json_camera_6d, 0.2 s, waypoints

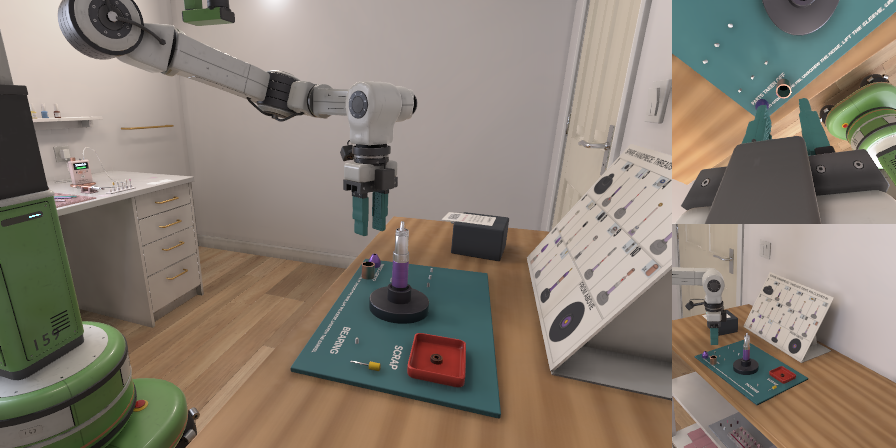R 66 4 743, 1 96 29, -78 19 -60, 37. Base. Camera 340, 0 -96 -29
{"arm": {"position": [0.066, 0.004, 0.743], "rotation": [0.625, 0.222, -0.748, -0.780, 0.191, -0.596], "gripper": 0.037}, "base": [0.000, 0.000, 0.000]}

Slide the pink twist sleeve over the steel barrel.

{"arm": {"position": [0.065, 0.035, 0.757], "rotation": [0.881, 0.131, -0.455, -0.474, 0.264, -0.840], "gripper": 0.037}, "base": [0.000, 0.000, 0.000]}
